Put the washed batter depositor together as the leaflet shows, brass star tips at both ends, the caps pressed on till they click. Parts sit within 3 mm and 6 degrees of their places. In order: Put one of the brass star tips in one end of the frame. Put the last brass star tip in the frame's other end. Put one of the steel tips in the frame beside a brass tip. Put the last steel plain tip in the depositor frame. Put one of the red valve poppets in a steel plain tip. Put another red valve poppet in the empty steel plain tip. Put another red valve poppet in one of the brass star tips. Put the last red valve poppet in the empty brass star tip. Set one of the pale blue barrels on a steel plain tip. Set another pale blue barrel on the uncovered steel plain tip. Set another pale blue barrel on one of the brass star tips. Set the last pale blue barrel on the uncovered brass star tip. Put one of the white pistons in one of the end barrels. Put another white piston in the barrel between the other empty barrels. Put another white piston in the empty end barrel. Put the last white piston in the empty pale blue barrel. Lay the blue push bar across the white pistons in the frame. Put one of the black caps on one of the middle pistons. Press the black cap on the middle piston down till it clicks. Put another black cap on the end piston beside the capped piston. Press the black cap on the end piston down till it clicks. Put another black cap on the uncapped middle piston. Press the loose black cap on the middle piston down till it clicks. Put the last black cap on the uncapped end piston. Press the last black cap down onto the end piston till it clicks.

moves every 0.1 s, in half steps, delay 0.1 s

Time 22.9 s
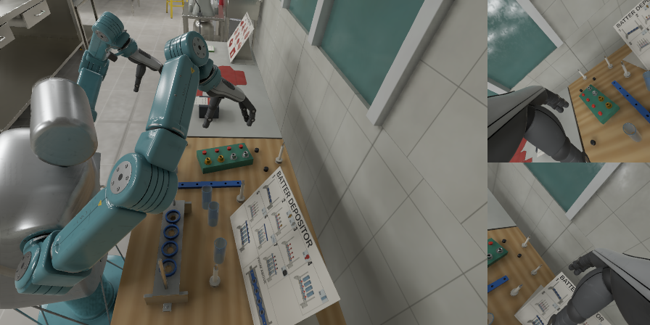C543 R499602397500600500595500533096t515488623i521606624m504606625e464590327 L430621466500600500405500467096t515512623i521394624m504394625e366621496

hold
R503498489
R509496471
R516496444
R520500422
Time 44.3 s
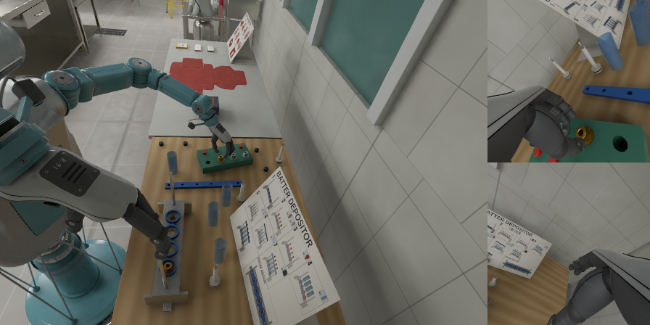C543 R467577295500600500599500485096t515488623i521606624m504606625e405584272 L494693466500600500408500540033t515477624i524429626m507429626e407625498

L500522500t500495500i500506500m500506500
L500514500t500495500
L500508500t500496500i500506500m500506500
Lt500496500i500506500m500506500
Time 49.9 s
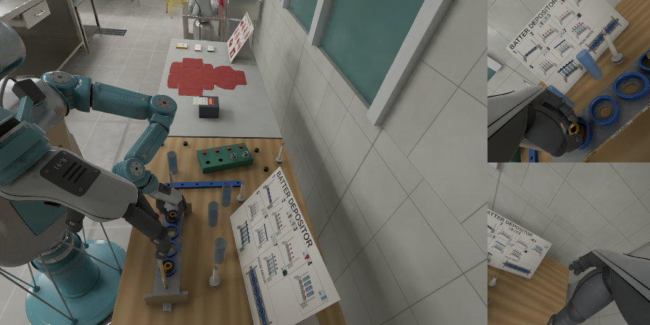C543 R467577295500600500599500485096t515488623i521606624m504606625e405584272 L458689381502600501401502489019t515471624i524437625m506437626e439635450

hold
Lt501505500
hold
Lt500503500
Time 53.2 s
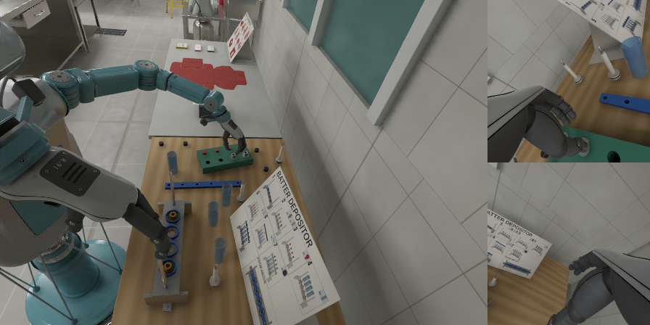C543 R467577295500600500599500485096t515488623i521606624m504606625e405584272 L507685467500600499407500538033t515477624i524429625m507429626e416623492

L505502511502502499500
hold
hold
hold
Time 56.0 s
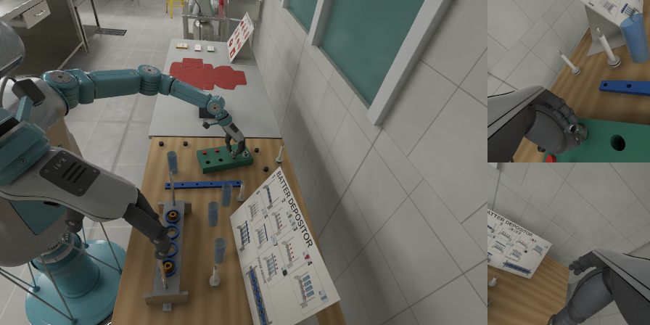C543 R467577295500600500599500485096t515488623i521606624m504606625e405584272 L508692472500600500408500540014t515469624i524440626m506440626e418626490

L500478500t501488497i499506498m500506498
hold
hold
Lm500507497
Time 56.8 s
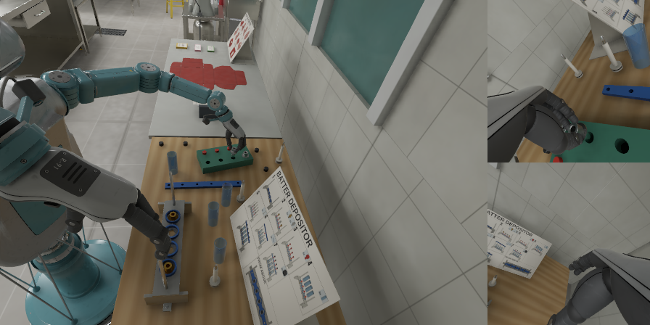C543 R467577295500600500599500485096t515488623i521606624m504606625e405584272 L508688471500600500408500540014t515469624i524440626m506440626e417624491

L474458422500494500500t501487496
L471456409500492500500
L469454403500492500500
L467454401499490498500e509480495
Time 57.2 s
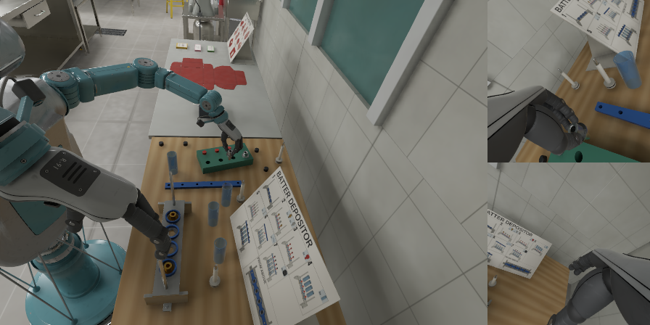C543 R467577295500600500599500485096t515488623i521606624m504606625e405584272 L503680456500600501407500536014t515469624i524440626m506440626e415621493

L466458399499490498500
L464464398500490500500
L463468396500490500500
L461472397500490500500
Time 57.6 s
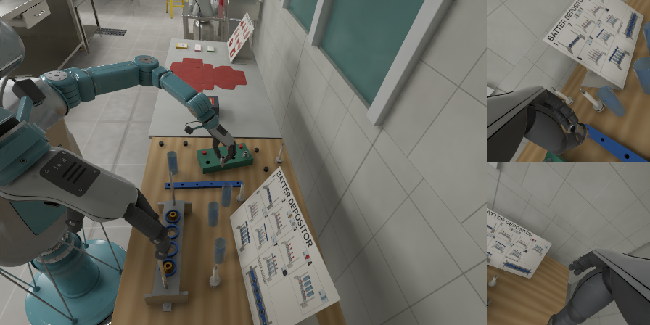C543 R467577295500600500599500485096t515488623i521606624m504606625e405584272 L496671435501600501404501529014t515469624i524440626m506440626e418618491

L459478395500490500500e541494460
L459482395500490500500e546492450
L459484395500490500500e550494441
L459488395500490500500e550498432
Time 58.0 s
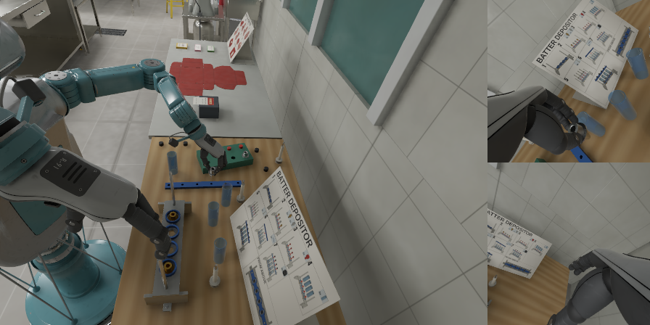C543 R467577295500600500599500485096t515488623i521606624m504606625e405584272 L488666413502600501402502522014t515469624i524440626m506440626e426617483

L457492396500492500500e549500422
L457494396500492500500e546500413
L454496394500492500500e542500405
L454500394500492500500e537502401
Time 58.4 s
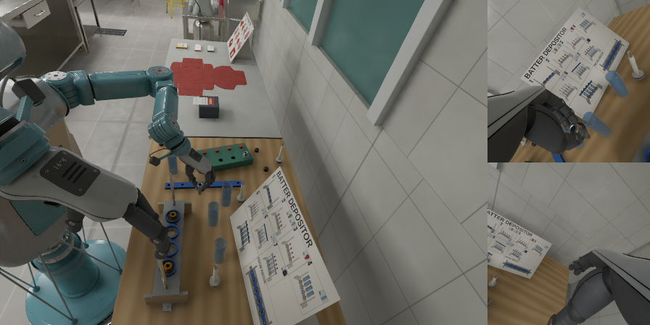C543 R467577295500600500599500485096t515488623i521606624m504606625e405584272 L479664392502600502401502516014t515469624i524440626m506440626e437617467

L455506396502492499500e531504394
L457512398502494499500e522508392
L457518398499494498500e513512391
L457530404499494498500
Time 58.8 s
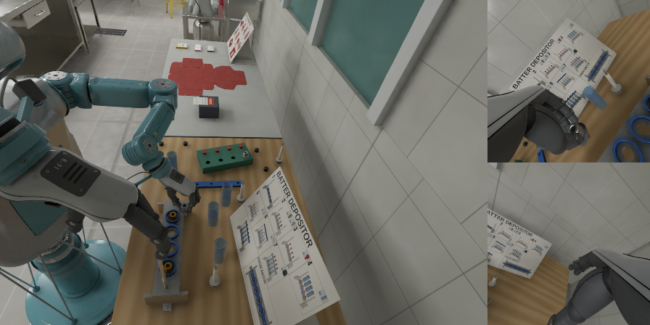C543 R467577295500600500599500485096t515488623i521606624m504606625e405584272 L470665370502600503401502510014t515469624i524440626m506440626e443617445

L463544417
L475560440500498500500
L487574466
L494572487e491536484
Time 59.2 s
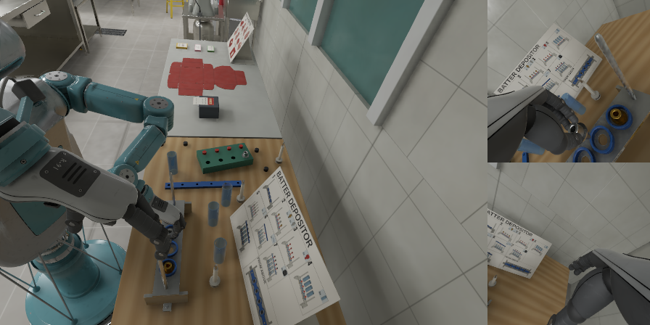C543 R467577294500600500599500485096t515488623i521606624m504606625e405584272 L462674352503600503400503507014t515469624i524440626m506440626e443623426

L497560497e494526493
L500542500
L501530502
L500516500500498500500t500493498i500503499m500504499
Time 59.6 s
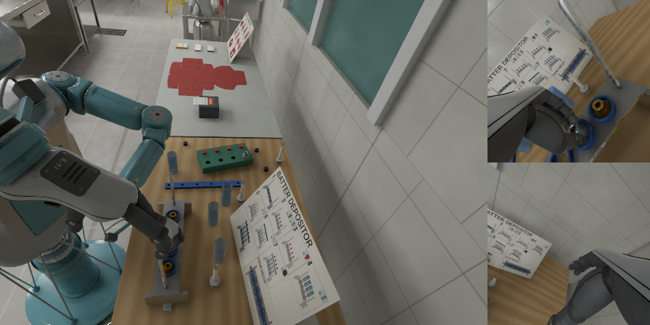C543 R467577295500600500599500485096t515488623i521606624m504606625e405585272 L461687351503600503400503507014t515469624i524440626m506440626e442630424

Lt501500500i500501500m500501500
L500502500500500500500t500501500i500499500m500499500
L500500500t500502500i500498500m500498500
Lt500502500i500497500m500498500
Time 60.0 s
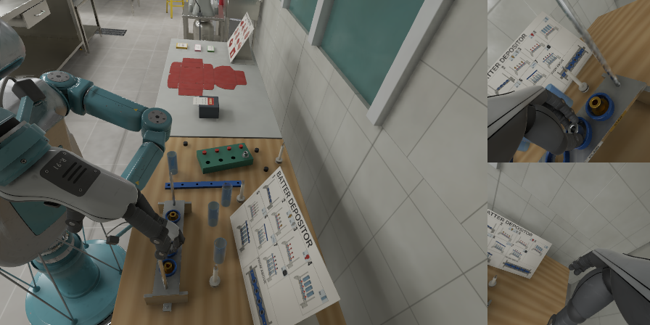C543 R467577295500600500599500485096t515488623i521606624m504606625e405584272 L461689351503600503400503506016t515470624i524439626m506439626e441631423

Lt500503500i500497500m500497500
Lt500506500i500495500m500494499
Lm500496499
Lt501506500
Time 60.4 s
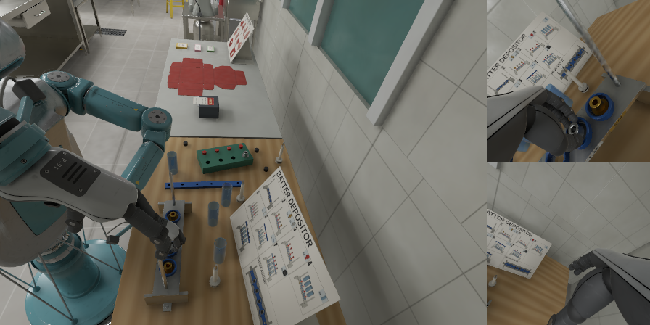C543 R467577295500600500599500485096t515488623i521606624m504606625e405584272 L461689351503600503400503506020t515471624i524436626m506435626e441631424

Lt501506501
hold
Lt500499501
Lt500496500
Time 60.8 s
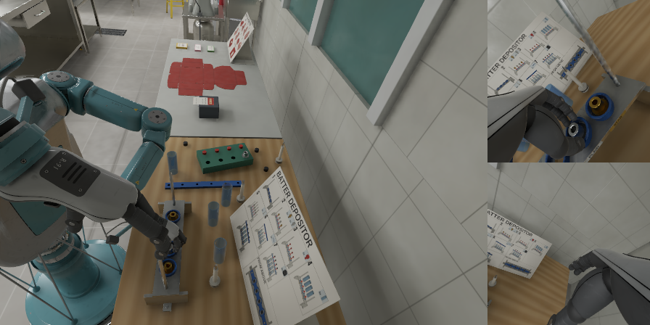C543 R467577295500600500599500485096t515488623i521606624m504606625e405584272 L461689351503600503400503506029t515477624i524433626m506433625e441631423

Li500501500
hold
L501496502
L503476503
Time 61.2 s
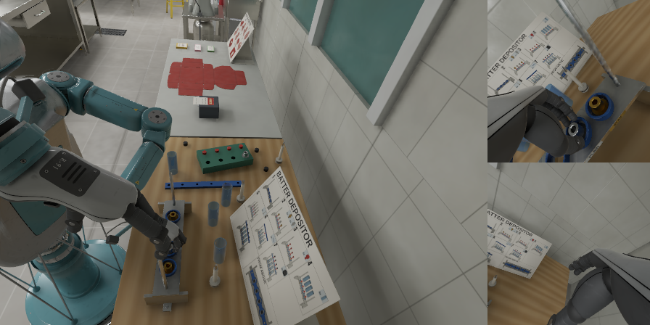C543 R467577295500600500599500485096t515488623i521606624m504606625e405584272 L461689351503600503400503506027t515475625i524433626m506433625e441631423

L507454509t500501500i500497500m500498500
L516446527500498500500t500503500i500496500m500496500
L528452550500496500500i500496500
L542464571498496501500m500498500e508470573
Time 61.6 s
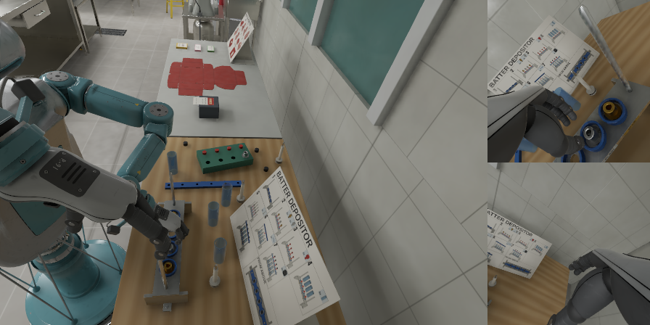C543 R467577294500600500599500485096t515488623i521606624m504606625e405584272 L463680355503600503400503505030t515475625i524431626m506430625e443627427

L551474586499496502500t500501500
L555482595501496502500
L556490597501496502500
L558496596500494500500e485488583
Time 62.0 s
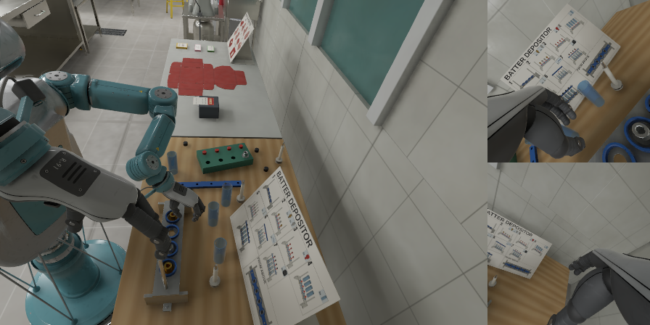C543 R467577295500600500599500485096t515488623i521606624m504606625e405584272 L474675373502600502400502502032t515477625i524429626m506429625e443622443

L557502594500494500500e481492580
L555502595498496501500e477494575
L554504597498496501500e474494571
L554504599500494500500
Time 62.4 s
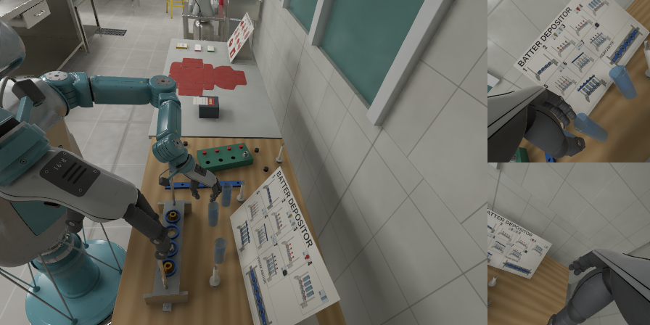C543 R467577295500600501599500485096t515488623i521606624m504606625e405585272 L486675393501600501400501499032t515477625i524429626m506429625e439621460

L554504597500494500500
L552506598
L550508598498496501500
L550510598e474494540
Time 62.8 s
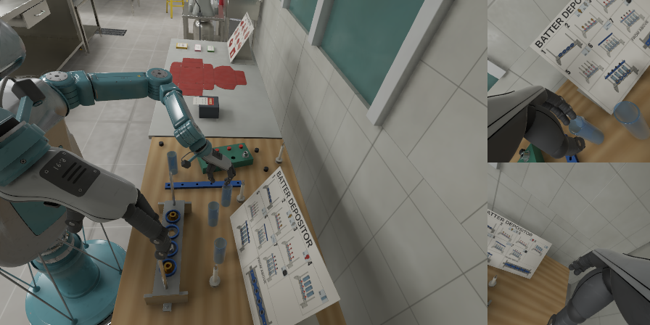C543 R467577295500600500599500485096t515488623i521606624m504606625e405585272 L497676414501600501400501496032t515477625i524429626m506429625e433621473

L548510599500496500500
L547510601500494500500
L543514602
L541516603500496500500
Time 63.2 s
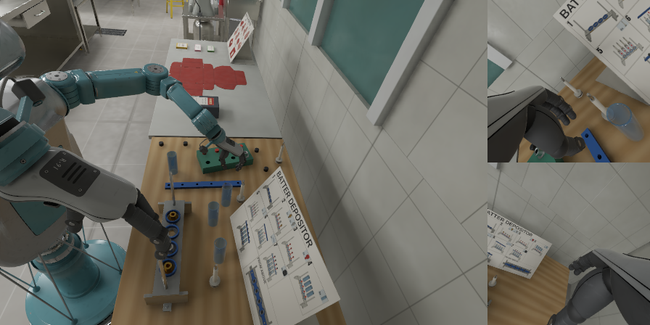C543 R467577295500600500599500485096t515488623i521606624m504606625e405584272 L507679435500600500400500492032t515477625i524429626m506429625e428620480

L538518601
L538520601500496500500e492502508
L536518602e497502503
L536516602e501506498
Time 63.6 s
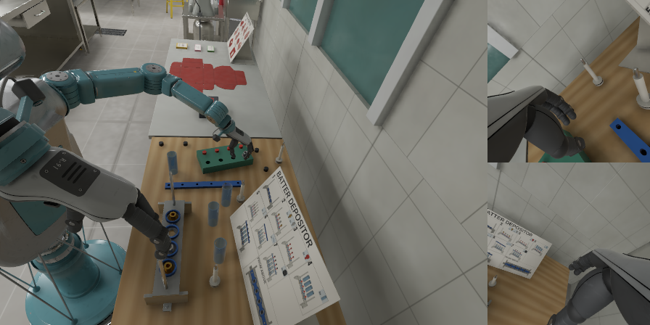C543 R467577295500600500599500485096t515488623i521606624m504606625e405584272 L515683456499600500401499490032t515477625i524429626m506429625e425621483

L533516597499498498500e506510492
L528514579
L520510559
L511504532
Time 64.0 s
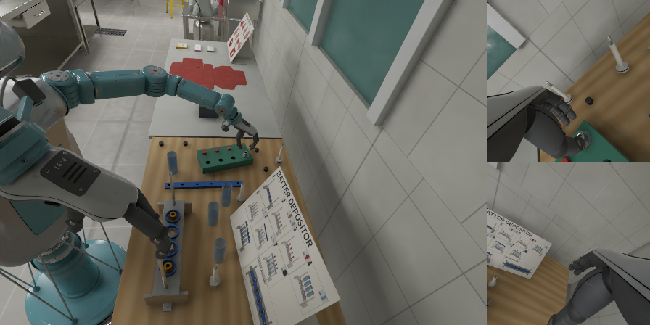C543 R467577295500600500599500485096t515488623i521606624m504606625e405584272 L521686474500600499401500489032t515477625i524429626m506429625e426623482

hold
L502500499
hold
hold
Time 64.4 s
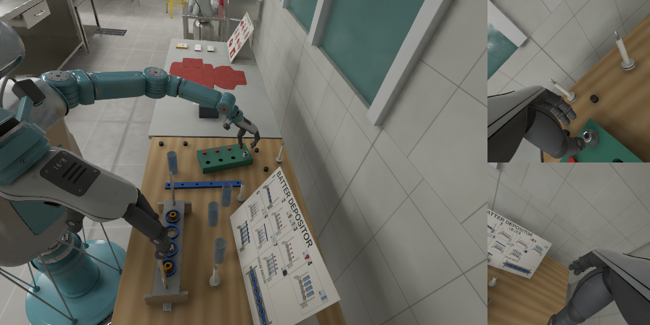C543 R467577295500600500599500485096t515488623i521606624m504606625e405584272 L522686477500600500401500489032t515477625i524429626m506429625e427624481

L500530500
L500554500
L501552498
L502534499t500496500i500504500m500503500
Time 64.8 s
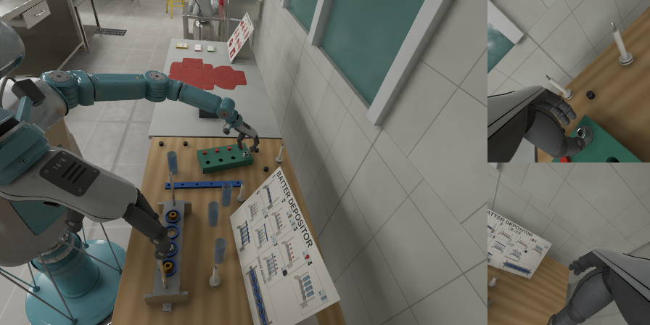C543 R467577295500600500599500485096t515488623i521606624m504606625e405584272 L522693477500600500401500489032t515477625i524429626m506429625e428627479

L500522500t500494500i500506500m500505500
L500514500i500506500m500505500
L500508500t500495500i500507500m500506500
Lt500495500i500506500m500506500
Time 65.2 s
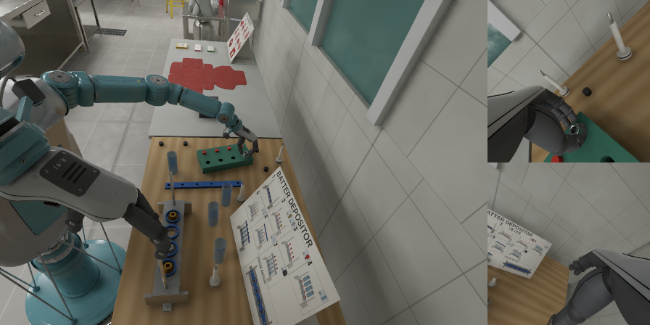C543 R467577295500600500599500485096t515488623i521606624m504606625e405584272 L522697477500600500401500489022t515471625i524435626m506434626e428629477

Li500507500m500506500
Lt499500500m500506500
Lt500498499i499503499m500501499
Lt500492498i499504498m500502498
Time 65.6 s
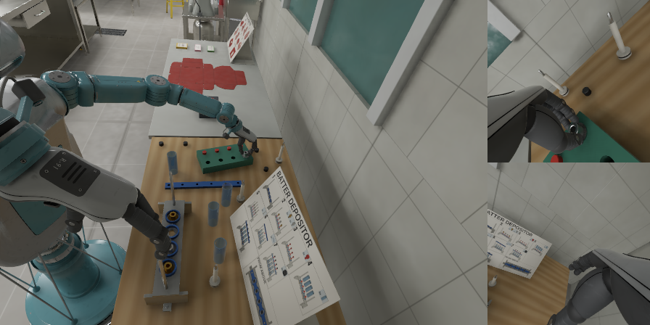C543 R467577295500600500599500485096t515488623i521606624m504606625e405584272 L522697477500600500401500489016t515471625i525441626m507440626e428630477

Lt501486496i499505498m500503498
Lt502484496i499507498m500506498
hold
hold
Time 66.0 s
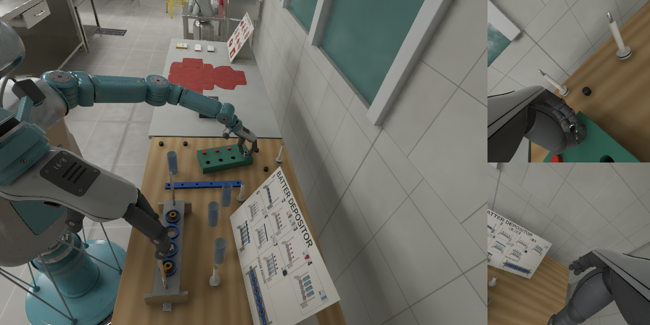C543 R467577295500600500599500485096t515488623i521606624m504606625e405584272 L522697477500600500401500489013t515468624i525441626m507439625e428630477

L500498500t501487496
L500496500
L500488500
L499482498
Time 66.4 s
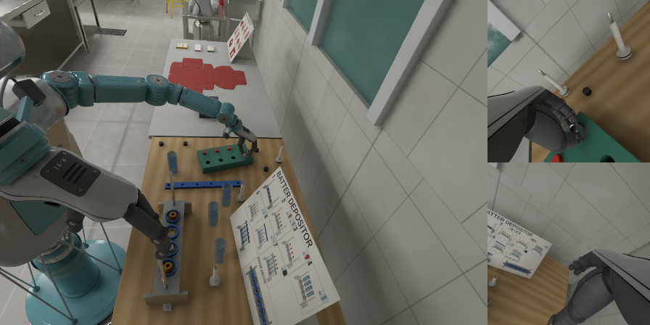C543 R467577295500600500599500485096t515488623i521606624m504606625e405584272 L522697477500600500401500489013t515468624i525441626m507439626e428629477

L500476500
L500472500
L500468500
L500470500
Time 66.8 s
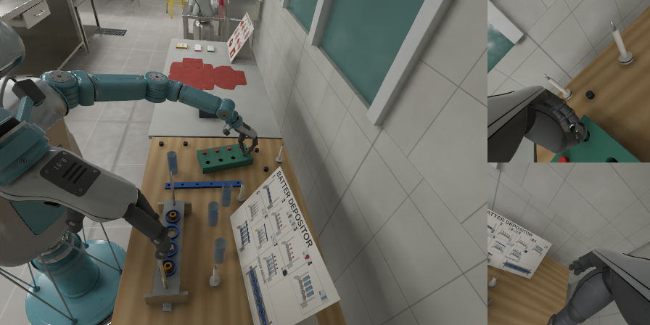C543 R467577295500600500599500485096t515488623i521606624m504606625e405584272 L522692477500600500401500489013t515468624i525441626m507439626e428627479

L500478500
hold
L500500500501500502500
hold
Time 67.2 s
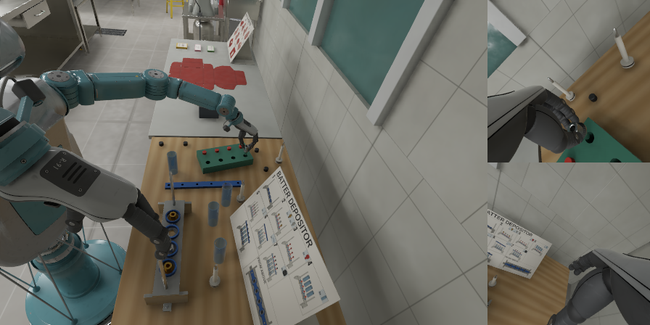C543 R467577295500600500599500485096t515488623i521606624m504606625e405584272 L522688477500600500401500489013t515468624i525441626m507439626e427625480

hold
hold
L491488482
L479476462e484478525
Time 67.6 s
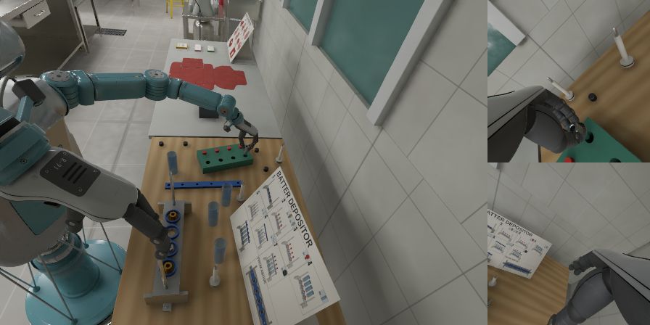C543 R467577295500600500599500485096t515488623i521606624m504606625e405584272 L522688477499600500401499489013t515468624i525441626m507439626e428625480

L467466439e481472530
L458460422e479474529
L453458411e483478521
L452458408
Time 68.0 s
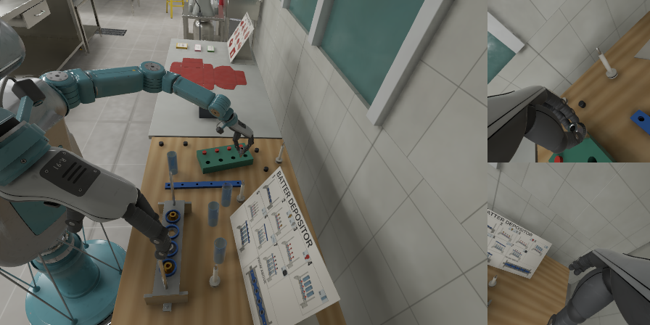C543 R467577295500600500599500485096t515488623i521606624m504606625e405584272 L515681463500600500401500489013t515468624i525441626m507439626e424621485

L451458406500500500500t502487496m499507497
L452462408
L449464406
L447468405498500501500e515486486
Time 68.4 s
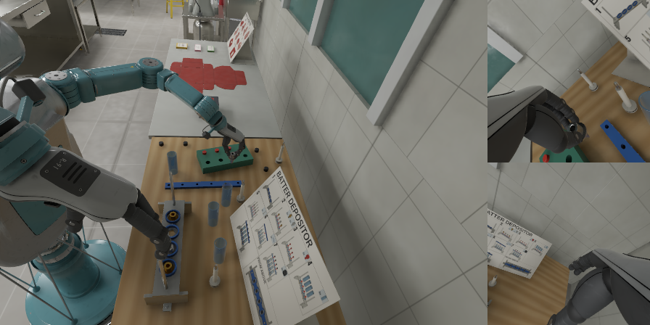C543 R467577295500600500599500485096t515488623i521606624m504606625e405584272 L505672443501600501401501489013t516467624i525441626m506439625e422618487

L447474405e519486480
L447478405
L446482403
L446482403500500500500
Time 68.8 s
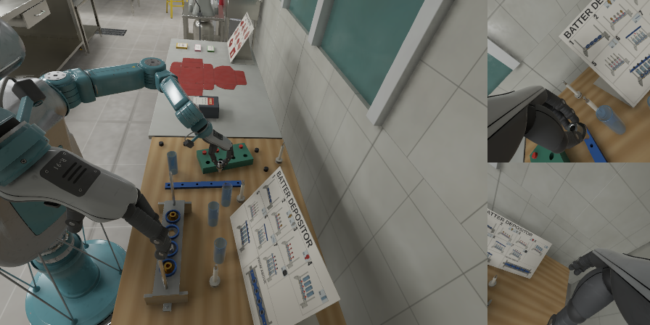C543 R467577295500600500599500485096t515488623i521606624m504606625e405584272 L493667423501600500401501488012t516467624i525441626m506439625e426616483

L444486403
L444490403e538492442
L444494403e539492431
L442498404e538498425
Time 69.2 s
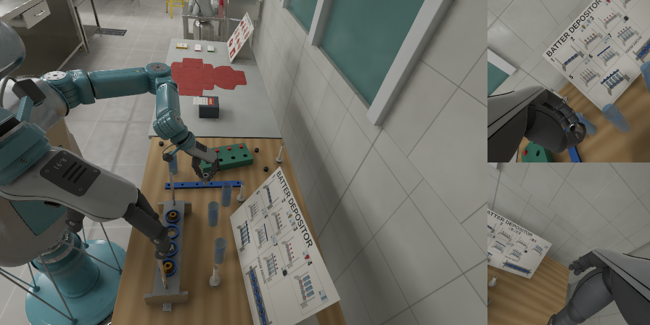C543 R467577295500600500599500485096t515488623i521606624m504606625e405584272 L482664403502600500401502488012t516467624i525441626m506439625e434615473

L442502404500500500500t500488496i498508497e534504420
L442506404e531506410
L442514404e526510408
L445524407e520516405
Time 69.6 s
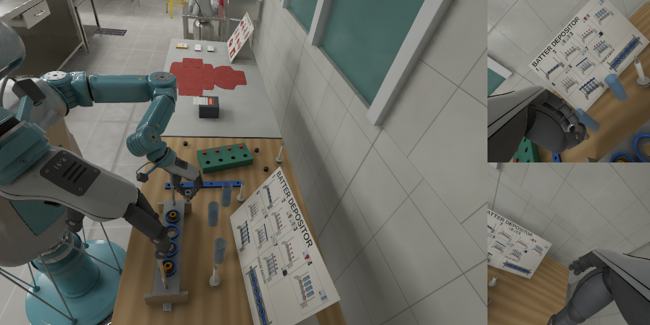C543 R467577295500600500599500485096t515488623i521606624m504606625e405584272 L470665383502600500401502488012t515468624i525441626m506440625e441615456

L453538420
L462552436
L475570461
L488576480
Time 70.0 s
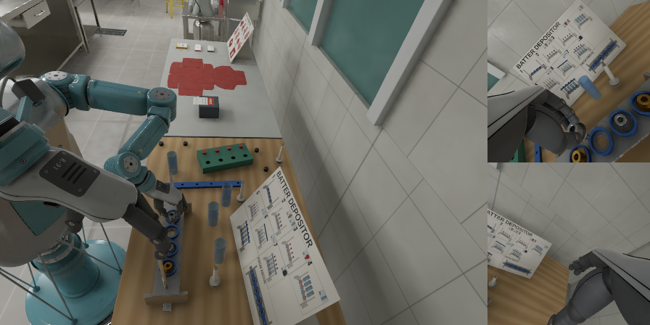C543 R467577295500600500599500485096t515488623i521606624m504606625e405584272 L460674367501600500401501488012t515468624i525442625m506440625e444620438

L496568495e495532491
L499552498
L502534499
L500522500t501490497i498505498m500505498
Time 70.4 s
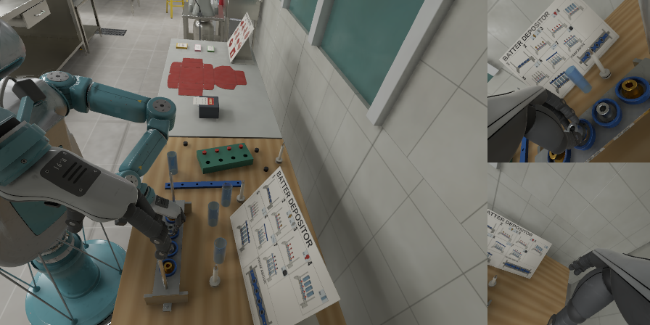C543 R467577295500600500599500485096t515488623i521606624m504606625e405585272 L460687366501600500401501488012t515468624i525442625m506440625e443628435

L501512502t500497499i499502499m500502499
Lt500501500i500499500m500499500
L500500500t500501500
Lt500502500i500498500m500498500
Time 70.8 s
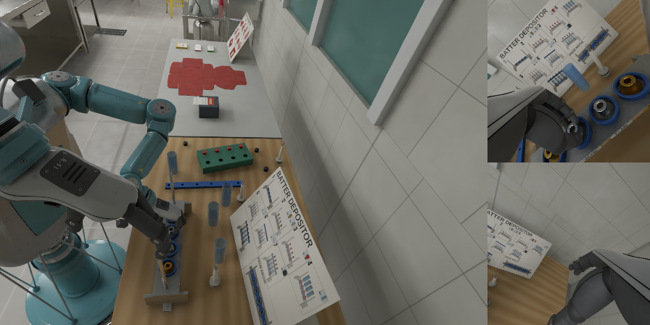C543 R467577295500600500599500485096t515488623i521606624m504606625e405584272 L460689366501600500401501488015t515469624i524440626m506439626e443630435

Lt500503500i500498500m500498500
Lt500506500i500493500m500495500
Lt500506500i500493499m500495499
Lt500507501i499495500m500497500
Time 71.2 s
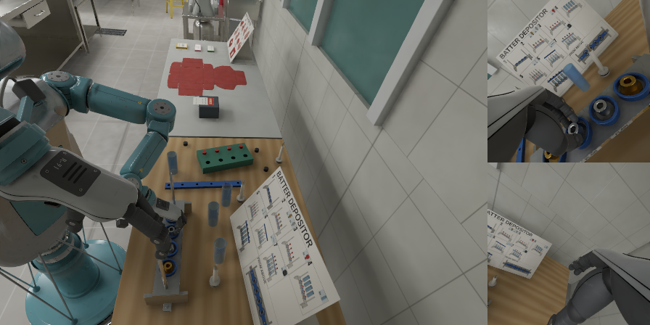C543 R467577295500600500599500485096t515488623i521606624m504606625e405584272 L460689366501600500401501488020t515470624i524437625m506435625e443629435

Lt500507501i499496500
Li499500500
Lt501507501i500501500
Lt501507501
Lt501508501m501500500
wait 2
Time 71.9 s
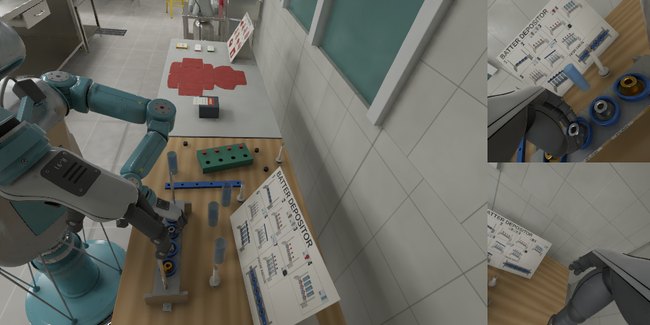C543 R467577295500600500599500485096t515488623i521606624m504606625e405585272 L460689366502600500401502488024t515473624i524433625m506433625e443629435

L498476501500500500500t501508501
L504450505t500505501i500498500m500497500
L519438517t500499500
L536446532500502500500t499497500i500498500e504460538
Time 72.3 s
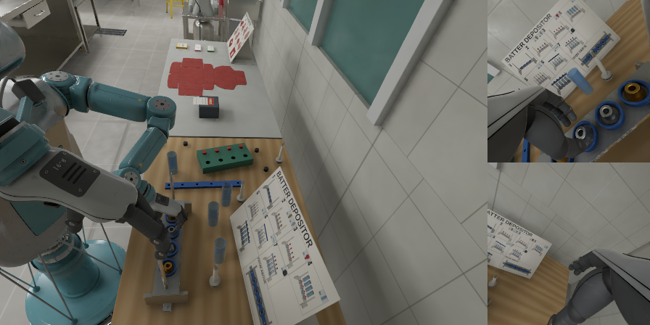C543 R467577294500600500599500485096t515488623i521606624m504606625e405585272 L460682366502600500401502488033t516480625i524432625m507432625e443627436

L555460549500504500500t499496500
L569472564500504500500
L577486574500506500500
L578496578500508500500
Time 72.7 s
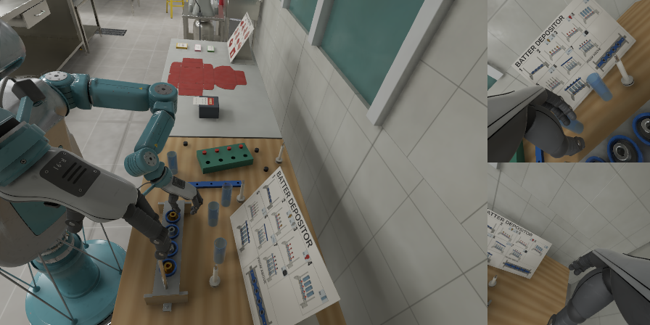C543 R467577295500600500599500485096t515488623i521606624m504606625e405585272 L472675378502600500400502491030t515476625i524431625m507430625e443620447

L569504585500508500500e478490577
L558508592500510500500e472490578
L546510599500512500500e465494582
L534512603500512500500e458502582
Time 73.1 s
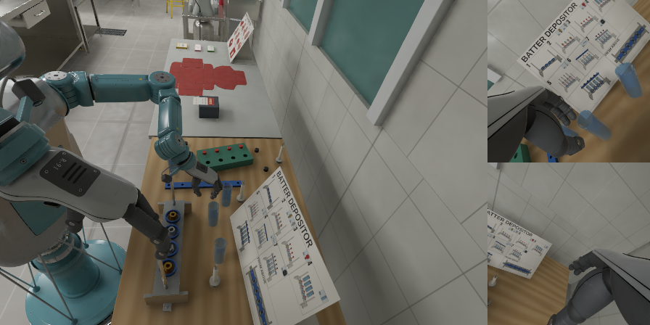C543 R467577295500600500599500485096t515488623i521606624m504606625e405584272 L486676396501600500400501498030t515476625i524431625m507430625e438619463

L523514606500514500500e452500582
L515516608500516500500e445500579
L509516608500516500500e440496577
L503516609500516500500
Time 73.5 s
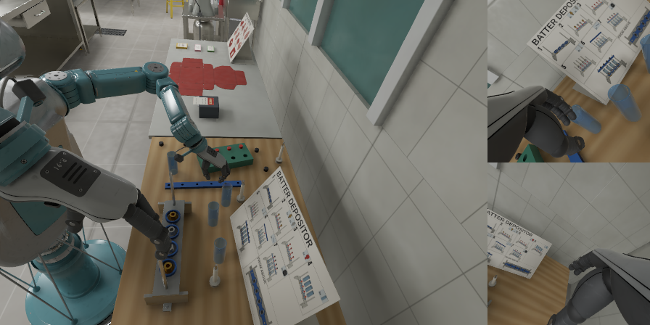C543 R467577295500600500599500485096t515488623i521606624m504606625e405584272 L491679418501600500400501509030t515476625i524431625m507430625e428618480

L499516608500518500500
L495516609501518502500
L494516607501518502500
L494518607500518500500
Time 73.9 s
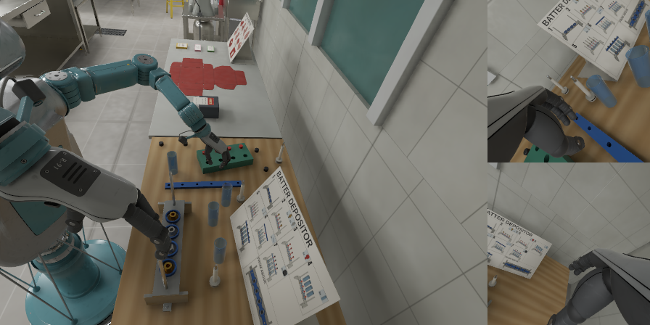C543 R467577295500600500599500485096t515488623i521606624m504606625e405584272 L490682441500600500402500521030t515476625i524431625m507430625e415618493

L495518609500518500500
L495518609501518502500
L496516607500516500500
L497514601500514500500
